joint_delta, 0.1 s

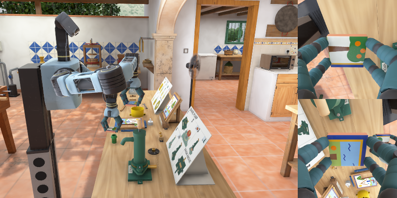R joints 104 49 -88 120 -76 96 96, 389 -151 356, 0 0 -100, -91 42 0, 52, tips 19 -34 131, 19 35 131, -19 34 131, -19 -34 131. L joints 57 15 -85 117 -120 100 73, 287 -24 160, -1 0 -100, 91 -42 -1, 52, tips 18 34 131, 19 -35 131, -19 -34 131, -19 34 131. Torso joints 799. Base. Camera 200 -1251 706, 23 93 -29, 97 -24 1

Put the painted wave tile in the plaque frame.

R501503501504501500501485t500511498i500482497m500483497r500517497 L500498499501499501503485t500489498i500517497m500517497r500483496 B522557534
